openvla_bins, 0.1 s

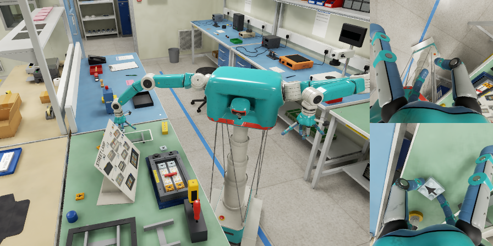R -453 52 1938, 2 84 54, 2 54 -84, 39, tips 0 -26 123, 96 0 108, 0 27 123, -94 0 110. L 574 60 1314, 3 84 54, -1 54 -84, 22, tips 0 18 123, 95 0 110, 0 -18 124, -96 0 108. Base. Camera 1071, -3 -85 -53

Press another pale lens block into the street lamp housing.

128 128 128 128 128 128 45 128 126 127 128 128 128 128 130 127 128 128 128 128 128 128 128 128 128 45 128 128 128 128 128 128 128 128 128 128 128 128 128 128 128
